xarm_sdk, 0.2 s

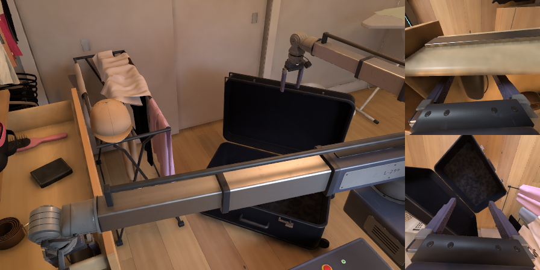R 798 -39 900, 0 0 -100, 0 100 0, 80. L 245 1008 908, 26 -10 -96, 1 100 -10, 80. Camera -307 903 1669, 73 -31 -61, -40 -92 0
right.set_servo_cartesian([797.7, -38.8, 900.0, -179.9, -0.1, -180.0])
right.set_gripper_position(850)
left.set_servo_cartesian([245.3, 1007.9, 907.9, -174.2, 15.0, -179.1])
left.set_gripper_position(850)

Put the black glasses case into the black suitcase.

right.set_servo_cartesian([797.7, -38.9, 900.9, -180.0, 0.0, -180.0])
left.set_servo_cartesian([245.3, 1007.9, 908.3, -174.2, 14.9, -179.1])
left.set_gripper_position(425)
